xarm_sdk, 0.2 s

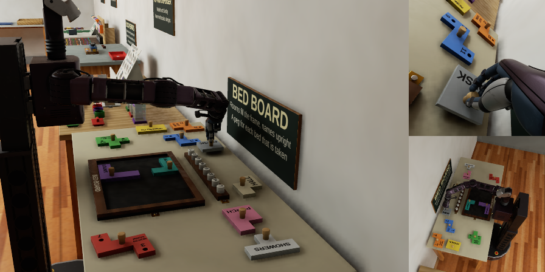R 606 -3 60, 0 0 -100, 15 99 0, 10, tips 13 30 106, 19 52 104, 1 53 104, -8 34 54, -18 33 49. Base. Camera 80 -1628 641, 28 91 -32, 96 -29 0
arm.set_servo_cartesian([606.0, -2.6, 60.3, -179.8, 0.0, 171.4])
arm.set_gripper_position(105)
arm.move_thumb(12.5, 30.1, 105.6)
arm.move_index(18.9, 52.2, 104.3)
arm.move_middle(0.6, 53.2, 104.1)
arm.move_ring(-8.3, 33.6, 53.6)
arm.move_little(-18.2, 32.9, 48.7)
base.move(0.0, 0.0, 0.0)

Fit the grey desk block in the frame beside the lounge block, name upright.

arm.set_servo_cartesian([602.0, -3.2, 96.7, -179.9, -0.1, 172.4])
arm.set_gripper_position(0)
arm.move_thumb(13.3, 47.5, 99.2)
arm.move_index(17.6, 44.1, 101.4)
arm.move_middle(2.3, 44.2, 100.2)
arm.move_ring(-8.3, 33.7, 53.4)
arm.move_little(-17.9, 32.9, 48.6)
